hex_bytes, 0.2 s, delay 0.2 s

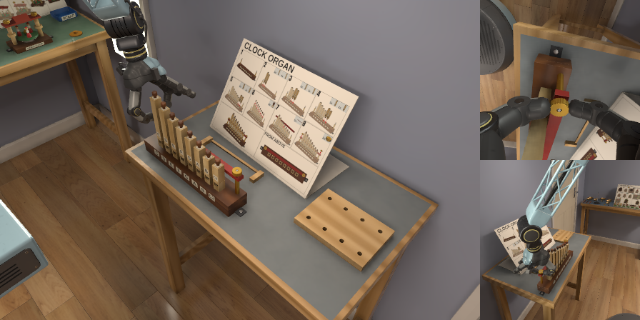R -245 681 925, 19 97 -15, 60 1 80, 21, tips 0 -24 158, 30 124 157, 0 20 161, -30 125 157. Camera 796, 0 68 73, 100 0 0

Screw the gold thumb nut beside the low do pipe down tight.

7FF800800800800800FBD80086E7B58007B483780075F7828007B1839
